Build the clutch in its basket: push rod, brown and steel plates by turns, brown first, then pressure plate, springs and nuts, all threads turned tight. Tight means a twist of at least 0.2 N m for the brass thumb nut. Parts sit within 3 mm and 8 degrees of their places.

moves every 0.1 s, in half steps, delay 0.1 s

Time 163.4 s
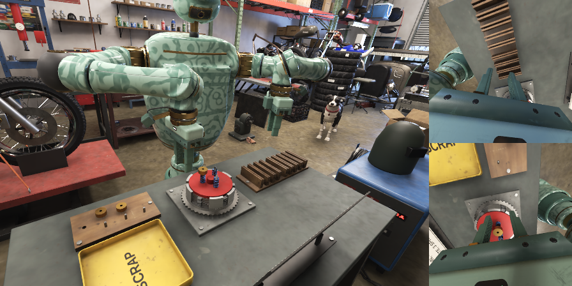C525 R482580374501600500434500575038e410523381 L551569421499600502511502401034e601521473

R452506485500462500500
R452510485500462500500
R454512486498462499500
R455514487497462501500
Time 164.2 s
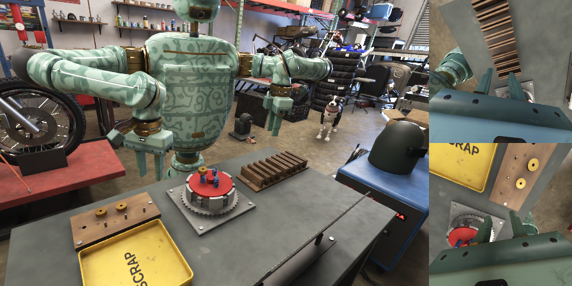C525 R461585367501600499404501526038e392522385 L551569421499600502511502401034e601521473

R454514486497462501500
R454514486498462499500
R454514486500462500500
R456520485500462500500
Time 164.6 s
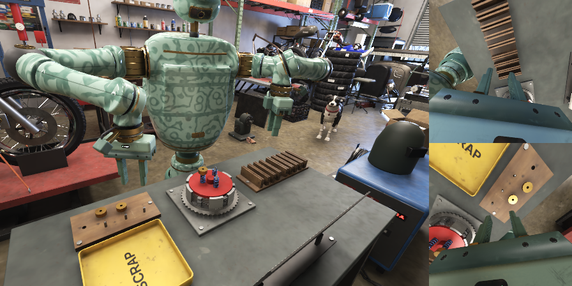C525 R451588363501600498400501497038e384523389 L551569421499600502511502401034e601521473

R456526485500462500500
R465536489499472502500
R482542496499486502500
R494532499
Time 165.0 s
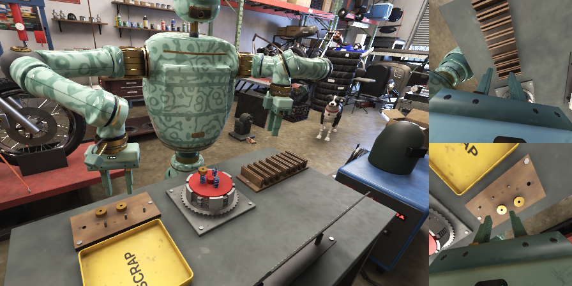C525 R443595360501600499403500474038e379524392 L551569421499600502511502401034e601521473

R500514500
R500502500498500499500
hold
hold
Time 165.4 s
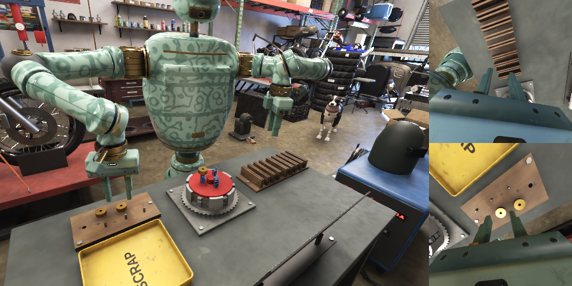C525 R443598360501600498404500473038e379526392 L551569421499600502511502401034e601521473

R501512503
R500532504501500498500
R498540505
R498536504
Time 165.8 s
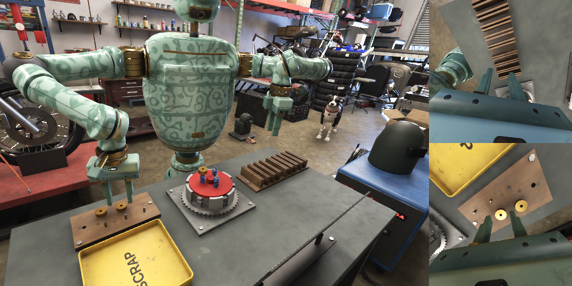C525 R443603361502600498404501473038e379528392 L551569421499600502511502401034e601521473

R499524502
hold
R500500500
hold
R500500500500500500462
hold
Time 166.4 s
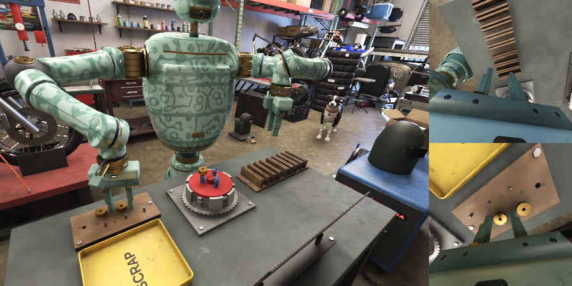C525 R443607361502600498404501473038e379530392 L551569421499600502511502401034e601521473

hold
hold
hold
R501480503
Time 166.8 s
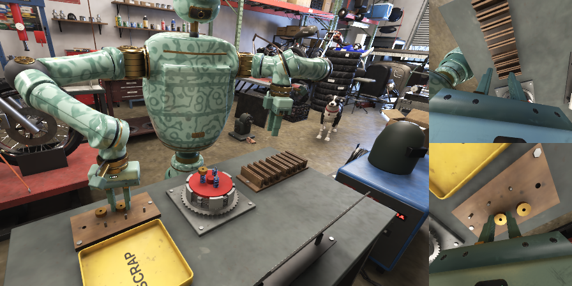C525 R443607361502600498404501473024e380530392 L551569421499600502511502401034e601521473

R501450503
R515432505500490500500e501466498
R536434507500478500500
R552448510501470503500
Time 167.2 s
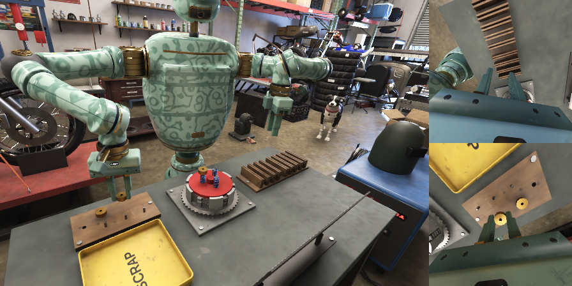C525 R445597362502600498405501468024e379526392 L550569421499600502511502401034e601521473

R560464513501466503500
R564474513500464500500
R563478515500462500500
R562478514500462500500
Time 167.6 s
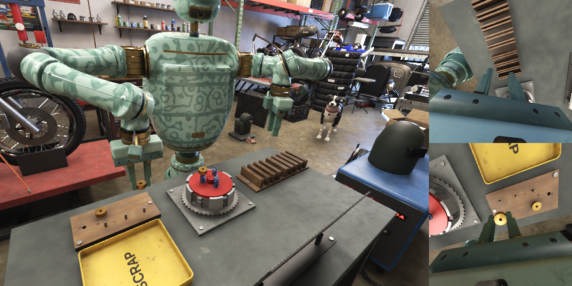C525 R458589364501600499417500445024e388522387 L551569421499600502511502401034e601521473

R562478514500464500500
R562476512500464500500
R562476512500464500500
R562478514501464498500
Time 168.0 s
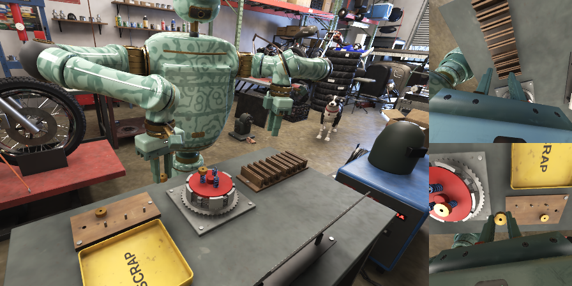C525 R472585367500600499435500424024e400519383 L551569421499600502511502401034e601521473

R562478514500462500500
R562478514500462500500
R564482513500464500500
R564488513500464500500
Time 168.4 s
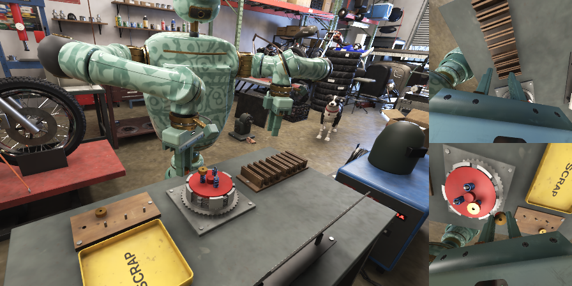C525 R486580370500600500460500409024e412515381 L551569421499600502511502401034e601521473

R563494515500464500500
R563496515500464500500
R563498515500464500500
R552506512500472500500
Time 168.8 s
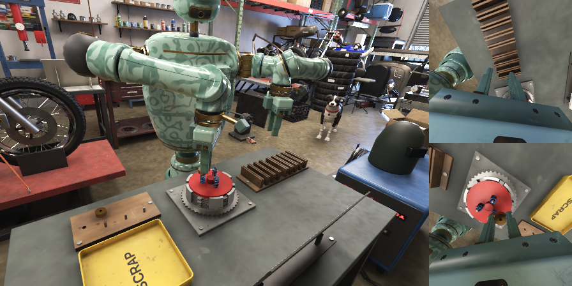C525 R500579374500600500486500401024e427514381 L551569421499600502511502401034e601521473

R532516507500482500500
R514516504501490498500
hold
R500500500
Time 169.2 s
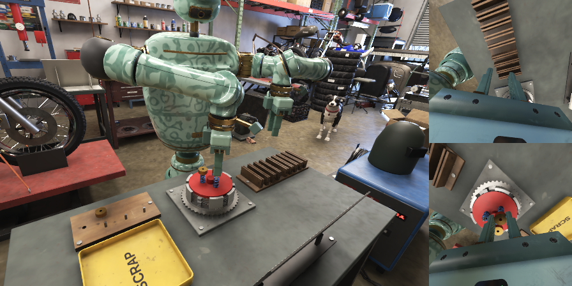C525 R506582375500600500499500400024e435515382 L551569421499600502511502401034e601521473

hold
hold
hold
R499502502
R499504502499500497500
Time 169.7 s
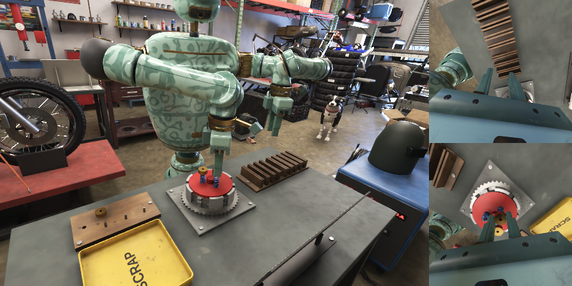C525 R506582375500600500498500400024e435515382 L551569421499600502511502401034e601521473

R500508500
R500510500
R500510500
R499506502500528500500
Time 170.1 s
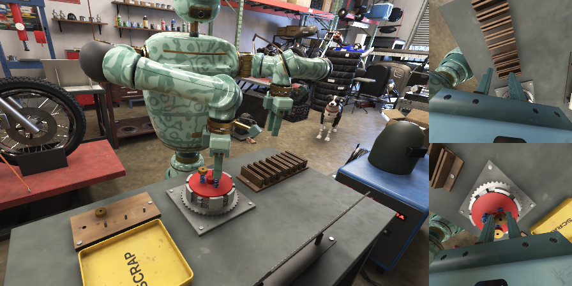C525 R506584375501600500498500400024e434517381 L551569421499600502511502401034e601521473

R500502500500572500500
R499502502502600501500
R499502502500610500500
R501502503502610501500
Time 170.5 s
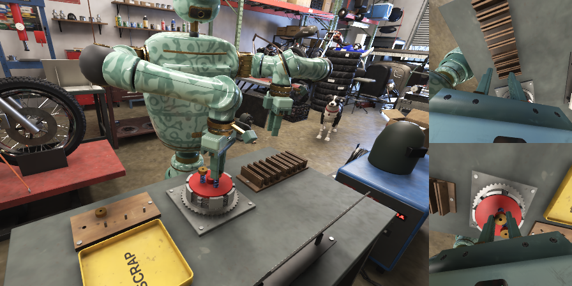C525 R506584375501600500438500421024e434519381 L551569421499600502511502401034e601521473

R501502503502612501500
R501502503500612500500
R501502503502610501500
R501502503502608501500
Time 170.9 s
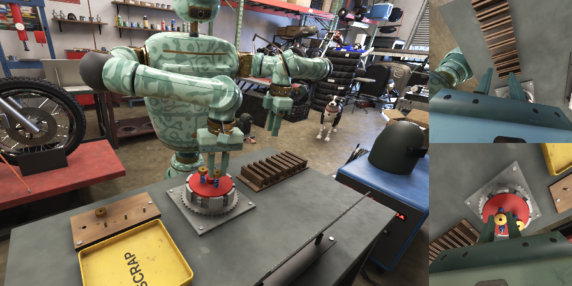C525 R506584375501600500402501482024e433522381 L551569421499600502511502401034e601521473

R501502503500610500500
R501502503500610500500
R501502503500610500500
R503502503500612500500
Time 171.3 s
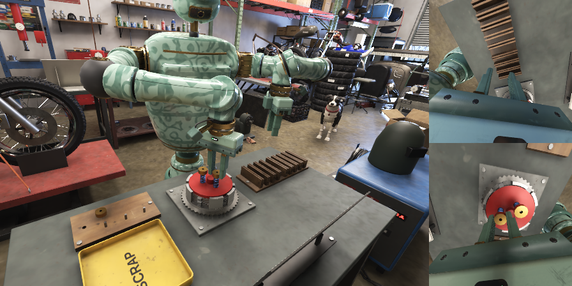C525 R506584375501600500420501559024e433526381 L551569421499600502511502401034e601521473

R504502502503612499500
R504502502501610498500
R504502502500608500500
R504502502500582500500
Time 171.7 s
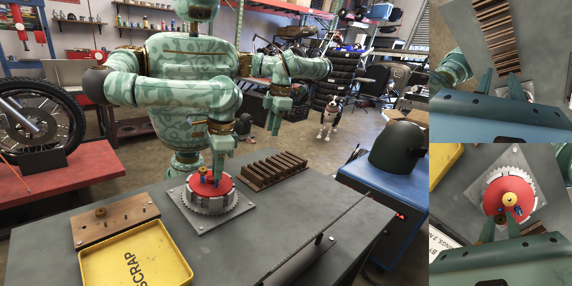C525 R506584375501600500489500599024e433530381 L550569421499600502511502401034e601521473

R504502502501538498500
hold
hold
R502500501500500500500
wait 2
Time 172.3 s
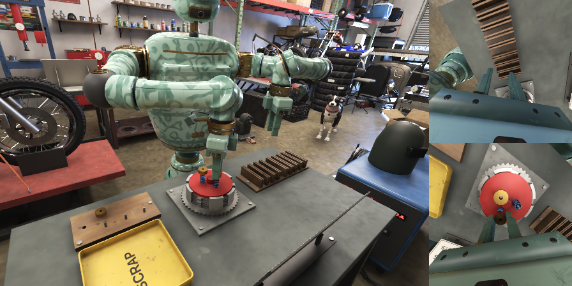C525 R506584375500600500516500599024e433533381 L551569421499600502511502401034e601521473

hold
R500498500
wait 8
R502500501500456500510
R502502501501410498507
R504502502501390498500
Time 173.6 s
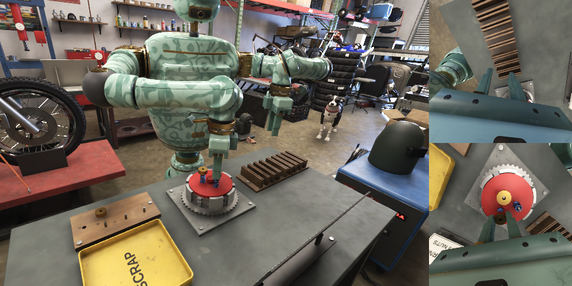C525 R506585375501600500494500600034e433532381 L551569421499600502511502401034e601521473

R500500500500390500500
R499498502498390499500
R499500502498392499500
R500498500500392500500
